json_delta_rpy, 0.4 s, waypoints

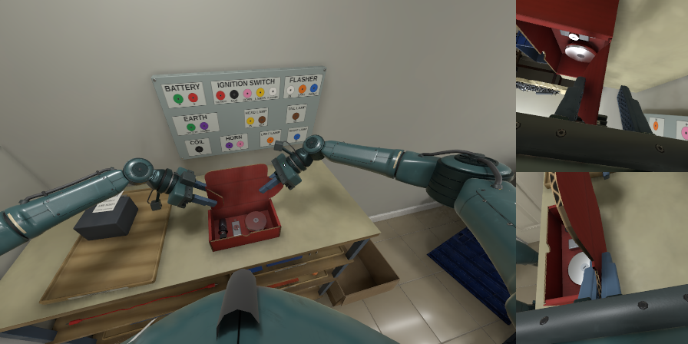R 514 -53 125, -13 75 -64, 99 16 0, 2. L 490 111 125, 11 -76 -64, 99 14 0, 43. Base. Camera 113 -6 554, 75 -6 -66, -7 -100 0

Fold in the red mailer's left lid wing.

{"right": {"position": {"x": -0.8, "y": 0.0, "z": 0.0}, "rotation": {"roll": 0.0, "pitch": 0.0, "yaw": 0.3}, "grip": 0.00}, "left": {"position": {"x": -6.0, "y": -2.0, "z": -0.1}, "rotation": {"roll": 0.0, "pitch": 0.0, "yaw": -1.5}, "grip": 0.00}}
